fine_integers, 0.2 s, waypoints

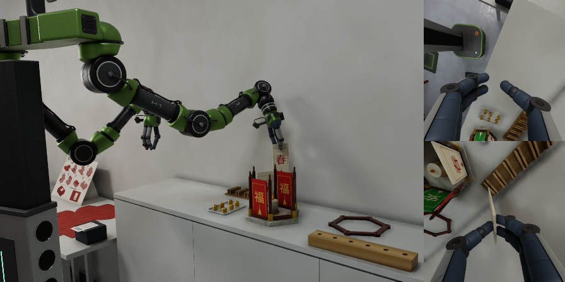R 647 -639 251, 24 -16 -96, 80 59 11, 0, tips 0 -8 145, 12 8 146, -12 7 147. L 522 -92 249, -9 2 -100, 100 1 -9, 19, tips 0 19 145, 12 -18 147, -12 -18 146. Base. Camera -938 -1103 509, 89 43 -14, 43 -90 -3
64743,-63908,25071,13067,25291,-443,0,0,-820,14485,1152,757,14641,-1151,692,14694,52232,-9220,24894,-21529,-21726,783,1923,0,1879,14527,1152,-1752,14677,-1151,-1756,14635,0,0,0

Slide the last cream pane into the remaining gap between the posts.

61257,-69164,29532,9204,26400,674,0,0,785,13650,1151,-484,14092,-1152,-742,14016,52224,-9193,24891,-21528,-21726,783,1948,0,1894,14505,1152,-1763,14616,-1151,-1768,14630,-3,-8,0
